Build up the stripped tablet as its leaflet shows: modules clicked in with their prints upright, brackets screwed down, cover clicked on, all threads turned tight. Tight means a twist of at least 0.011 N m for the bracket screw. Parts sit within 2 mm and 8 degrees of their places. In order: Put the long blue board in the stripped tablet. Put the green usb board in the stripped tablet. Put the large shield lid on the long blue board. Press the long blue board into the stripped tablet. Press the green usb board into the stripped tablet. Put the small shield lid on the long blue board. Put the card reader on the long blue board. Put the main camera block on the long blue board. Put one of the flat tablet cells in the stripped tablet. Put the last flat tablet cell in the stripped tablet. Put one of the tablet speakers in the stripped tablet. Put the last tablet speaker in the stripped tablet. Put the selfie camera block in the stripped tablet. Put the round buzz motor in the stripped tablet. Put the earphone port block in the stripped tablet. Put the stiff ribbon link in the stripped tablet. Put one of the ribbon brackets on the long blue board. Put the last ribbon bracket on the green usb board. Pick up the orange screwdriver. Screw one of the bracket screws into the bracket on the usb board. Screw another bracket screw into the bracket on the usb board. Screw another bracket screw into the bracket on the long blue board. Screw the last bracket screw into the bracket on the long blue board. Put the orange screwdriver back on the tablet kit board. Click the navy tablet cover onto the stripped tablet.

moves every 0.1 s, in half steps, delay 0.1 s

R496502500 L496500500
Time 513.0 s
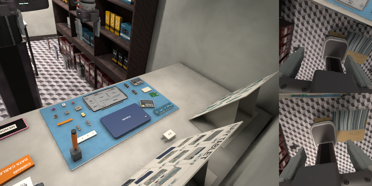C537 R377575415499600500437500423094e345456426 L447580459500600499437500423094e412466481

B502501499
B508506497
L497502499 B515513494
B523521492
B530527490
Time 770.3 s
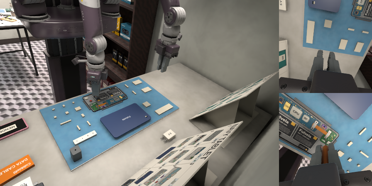C537 R467621398499600500507500400016e447497409 L540590418500600499435501576014e501487457

R496500500500382500500
R495500503500382500500
R494500502500380500500
R496500500500382500500
R496500500502382499500
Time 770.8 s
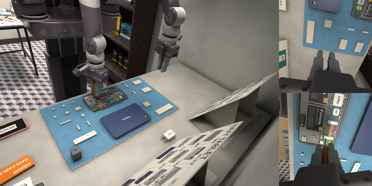C537 R467621398499600500593501464016e447496409 L540590418500600499435501576014e501487457

R496500500502382499500
R494502499499384498500
R494500499499390498500
R496500500500430500500
R496500500
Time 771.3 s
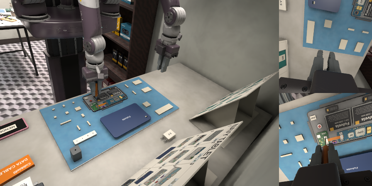C537 R467621398500600500575500566016e447496408 L540590418500600499435501576014e501487457

R496500500500496500500
hold
hold
R496506500
R496512500
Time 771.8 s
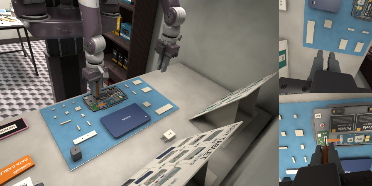C537 R467621398499600500567500574016e447496409 L540590418500600499435501576014e501487457

hold
R497504502502508499500
R497504502502548499500
R497504502500594500500
R498504501500614500500
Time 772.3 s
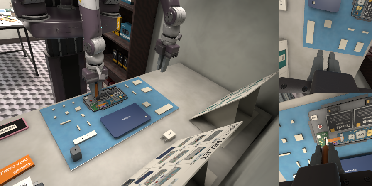C537 R467622398500600501584500554016e447497408 L540590418501600499435501576014e501487457

R498504501500618500500
R498504501502620499500
R497504499502618499500
R497504499500620500500
R497504499500620500500
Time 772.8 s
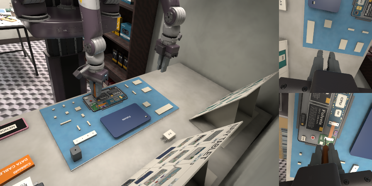C537 R467622398500600501586501449016e448498408 L540590418501600499435501576014e501487457

R497504499500618500500
R496504498500618500500
R496504498500620500500
R496504498500620500500
R494504499500620500500
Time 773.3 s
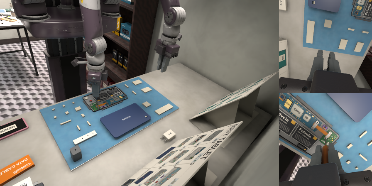C537 R467622398499600500491500400016e448498408 L540590418501600499435501576014e501487457

R494504499500620500500
R494504499500618500500
R494504499500620500500
R493504500500620500500
R493504500500618500500
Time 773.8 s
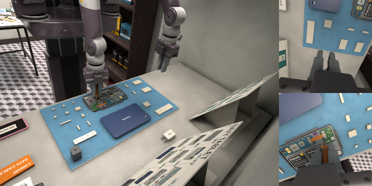C537 R467622397499600500406499465016e448498408 L540590418500600499435501576014e501487457

R493504500500620500500
R493504500500620500500
R493504500500620500500
R494504502500618500500
R494504502500620500500
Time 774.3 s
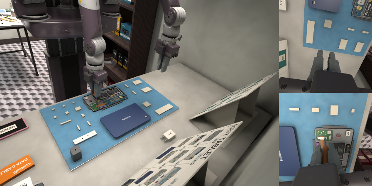C537 R467622397499600500428499569016e447498408 L540590418500600499435501576014e501487457

R494504502502620499500
R494504502502618499500
R495502503501612502500
R495498503501570502500
R497492502500516500500
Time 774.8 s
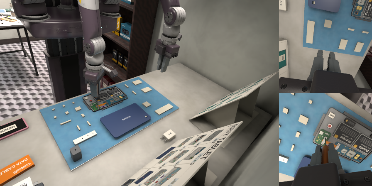C537 R467622398499600501525499597016e447498408 L540590418500600499435501576014e501487457

R497492499500454500500
R494498499500406500500
R496500498499386498500
R499500498499384498500
R499500498500384500500
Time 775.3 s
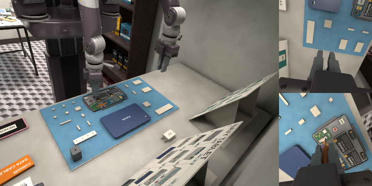C537 R466621397499600500460500592016e447497408 L540590418501600499435501576014e501487457

R497500499500382500500
R497500499500382500500
R498500501500382500500
R498500501500384500500
R498500501500382500500
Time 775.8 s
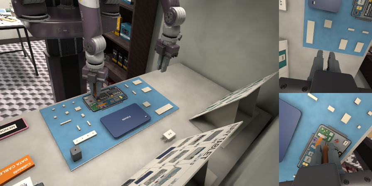C537 R467621397499600500400499504016e447497408 L540590418500600499435501576014e501487457

R498500501500382500500
R498500501500382500500
R498500501500382500500
R497502502500382500500
R497502502500382500500
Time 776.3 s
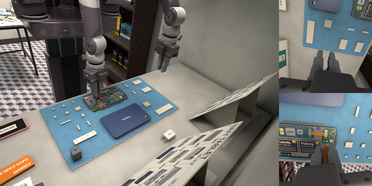C537 R467621397499600500453500412016e447497409 L540590418500600499435501576014e501487457

R497500502500382500500
R497500502500382500500
R494500502500382500500
R494500502500382500500
R494500502500382500500
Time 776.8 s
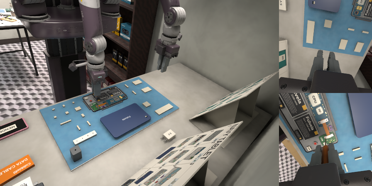C537 R467621398499600500559501419016e447497409 L540590418500600499435501576014e501487457

R494500502499382498500
R496500500499382498500
R496500500500384500500
R496500500500384500500
R494500499500382500500
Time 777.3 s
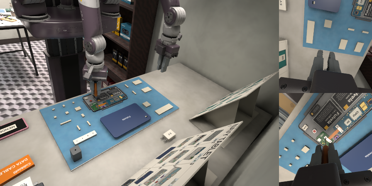C537 R467621398499600500598501518016e447497409 L540590418500600499435501576014e501487457

R494500499500390500500
R496500500502432499500
R496500500502476499500
hold
hold
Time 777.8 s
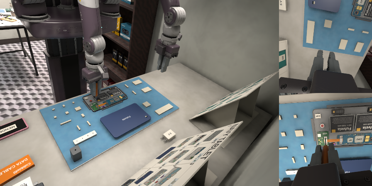C537 R466621398499600501567500574016e447497408 L540590418500600499435501576014e501487457

R498506501
R497512502
hold
R496504500499508498500
R497504499500548500500
R497504499500594500500
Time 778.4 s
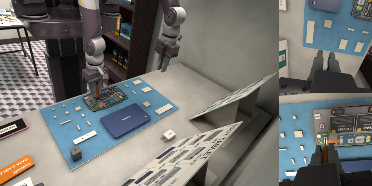C537 R467622398500600501569500572016e447498408 L540590418501600499435501576014e501487457

R497504499500616500500
R498504501500620500500
R498504501500618500500
R497504499500618500500
R497504499500620500500
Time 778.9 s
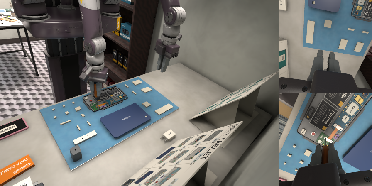C537 R467622398500600500598500480016e448498408 L540590418501600499435501576014e501487457

R496504500500620500500
R494504499500620500500
R494504499500620500500
R494504499500620500500
R494504499500620500500
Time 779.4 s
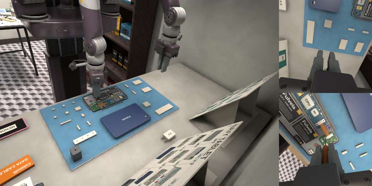C537 R467622398500600500525500403016e448498408 L540590418500600499435501576014e501487457

R494504499502620499500
R494506499502620499500
R494506499502620499500
R494506499500620500500
R493506500500620500500
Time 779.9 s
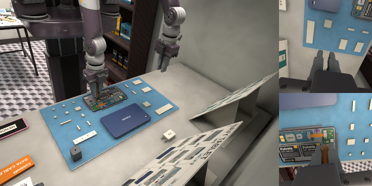C537 R467622397500600500423500436016e447498408 L540590418501600499435501576014e501487457

R493506500500620500500
R493506500502620499500
R494506502502620499500
R494506502500618500500
R492506503500620500500
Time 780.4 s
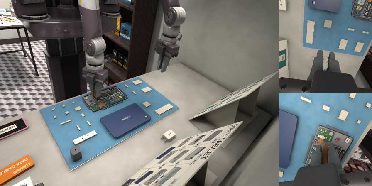C537 R467622397500600501409499542016e447498408 L540590418501600499435501576014e501487457

R492506503500620500500
R492506503500620500500
R495506503502622499500
R495506503502614499500
R496504500501572502500
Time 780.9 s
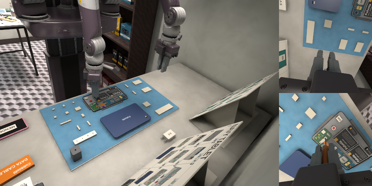C537 R467622398500600500498500600016e447498408 L540590418501600499435501576014e501487457

hold
R496504500500506500500
hold
hold
R496498500
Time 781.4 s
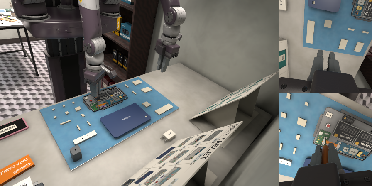C537 R467622398500600500529500596016e447498408 L540590418500600499435501576014e501487457

R496492500500492500500
R496492500500450500500
R496498500500406500500
R496500500500388500500
R497500499500384500500
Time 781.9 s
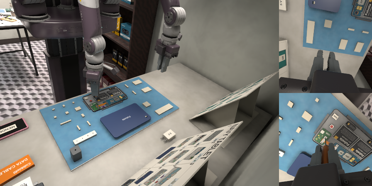C537 R467621398499600500492500600016e447497408 L540590418500600499435501576014e501487457

R499500498500382500500
R499500498500382500500
R499500498502382499500
R497500499502384499500
R498500501500382500500
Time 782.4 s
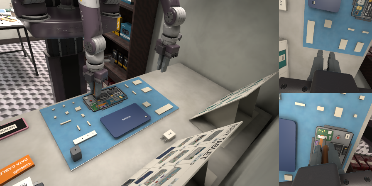C537 R467621397499600500407499537016e447497408 L540590418500600499435501576014e501487457

R498500501500380500500
R498502501500382500500
R498502501500382500500
R497500502500382500500
R497500502500382500500
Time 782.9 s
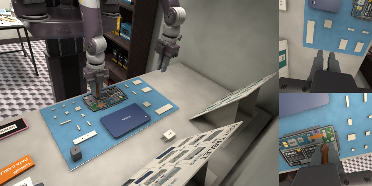C537 R467621397499600500426500432016e447497408 L540590418500600499435501576014e501487457

R497500502500382500500
R497500502499382498500
R495500503499382498500
R496500500500382500500
R496500500500380500500
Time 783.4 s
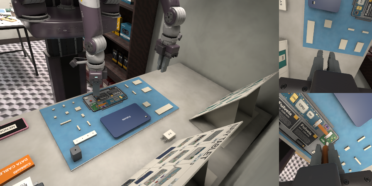C537 R467621398500600500529500404016e447497409 L540590418500600499435501576014e501487457

R496500500500380500500
R494500502500384500500
R494500502500382500500
R494500502500382500500
R496500500499382498500
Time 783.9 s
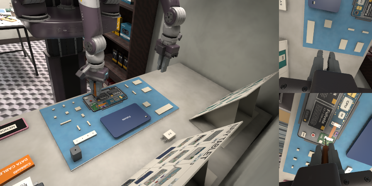C537 R467621398499600500599501485016e447497409 L540590418500600499435501576014e501487457

R494500499499382498500
R494502499500390500500
R496502500500432500500
R496500500502476499500
hold
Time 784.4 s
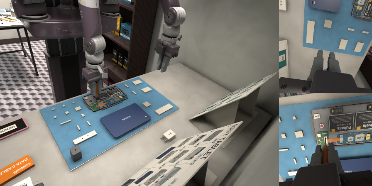C537 R467621398500600500569500572016e447497409 L540590418500600499435501576014e501487457

hold
hold
R497506502500500500500
R497512502
hold
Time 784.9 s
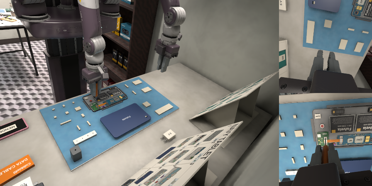C537 R467622398500600501567500574016e447497408 L540590418501600499435501576014e501487457

R497504499500508500500
R497504499500550500500
R497504499500594500500
R497504502500614500500
R497504502500620500500
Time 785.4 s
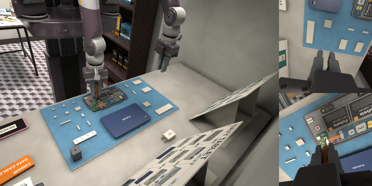C537 R467622398499600501594500535016e447498408 L540590418501600499435501576014e501487457

R497504502500620500500
R497504499500620500500
R497504499500620500500
R497504499502620499500
R497504499502620499500
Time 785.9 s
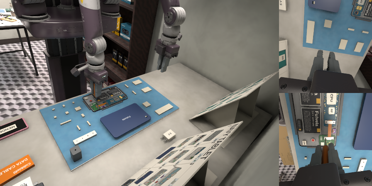C537 R467622398499600500572500431016e448498409 L540590418501600499435501576014e501487457

R496504498500620500500
R494504499500620500500
R496504500500620500500
R494504499502620499500
R494506499502620499500
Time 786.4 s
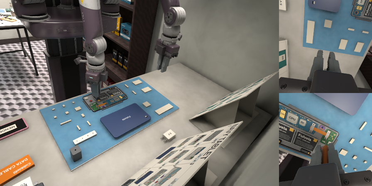C537 R467622398499600500469499405016e448498409 L540590418500600499435501576014e501487457

R494506499500622500500
R494506499500620500500
R493506500500620500500
R493506500500620500500
R493506500502620499500
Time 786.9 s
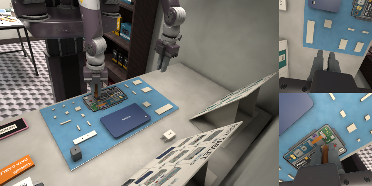C537 R467622397499600500401499486016e447498408 L540590418501600499435501576014e501487457

R493506500502620499500
R494506502500622500500
R492506503500620500500
R492506503500620500500
R494506502500620500500
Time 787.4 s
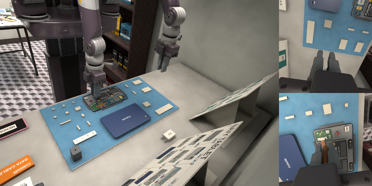C537 R467622397500600501445499583016e447498408 L540590418501600499435501576014e501487457

R495506503500622500500
R495506503500614500500
R495504503500572500500
R496504500
hold
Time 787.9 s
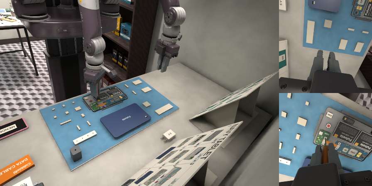C537 R467622398500600500528500596016e447498408 L540590418500600499435501576014e501487457

hold
R496484500500502500500
R496466498500496500500
R498468482500468500500
R497482466500438500500
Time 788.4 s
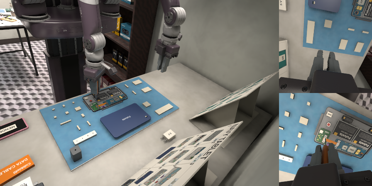C537 R467618397500600500524500597016e446494409 L540590418500600499435501576014e501487457

R497494454500418500500
R500498448500406500500
R500500445500402500500
R498502446498400501500
R498500449497402499500
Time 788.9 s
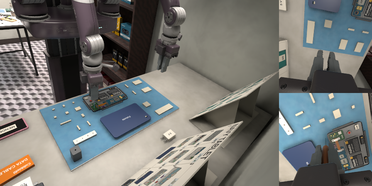C537 R467616384499600501445499583016e443494402 L540590417500600499435501576014e501487457

R498500449499402498500
R500500448500402500500
R500500448500402500500
R498500446499400498500
R500500448497400499500
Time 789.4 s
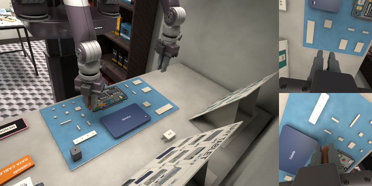C537 R468616369500600501400500505016e440498395 L540590418501600499435501576014e501487457

R498500449498400501500
R498500449498402501500
R497502452500404500500
R498502456500410500500
R498508471498438501500
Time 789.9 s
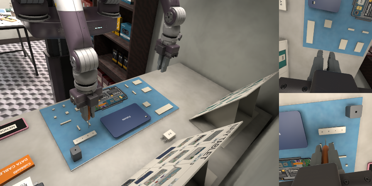C537 R469617355500600501436501423016e438503388 L540590418501600499435501576014e501487458

R498512482497468499500
hold
R496502500500498500500
R496500500
hold
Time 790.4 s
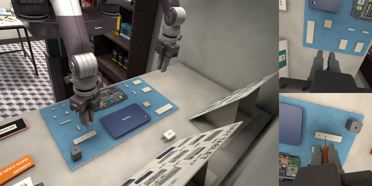C537 R469618351499600500455500411016e438506385 L540590418501600499435501576014e501487458

hold
hold
R497506502
R495512503
R497512502
R496510500
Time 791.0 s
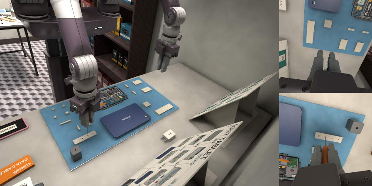C537 R469620352499600500455500411016e439507385 L540590418500600499435501576014e501487458

R496508500
R496508500
hold
hold
R497500502
